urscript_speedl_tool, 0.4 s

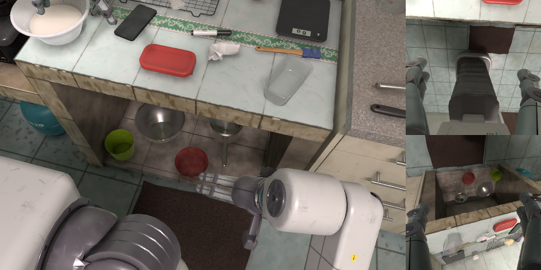R 76 596 205, -22 91 36, -94 -29 18, 126, tips 0 -75 146, 12 74 147, -12 74 147. L -248 440 529, 0 100 0, 97 0 -25, 126, tips 0 75 145, 12 -74 147, -12 -74 147. Camera 775, 1 87 49, 100 -1 0

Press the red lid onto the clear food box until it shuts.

speedl(in_tool([-0.044, 0.038, 0.113, -0.35, -0.36, -0.24]), a=5) # right
rq_move(0) # right
set_thumb([0.000, 0.000, 0.000]) # right
set_index([0.000, 0.000, 0.000]) # right
set_middle([0.000, 0.000, 0.000]) # right
speedl(in_tool([-0.004, -0.007, 0.001, 0.00, 0.00, 0.00]), a=5) # left
rq_move(0) # left
set_thumb([0.000, 0.000, 0.000]) # left
set_index([0.000, 0.000, 0.000]) # left
set_middle([0.000, 0.000, 0.000]) # left
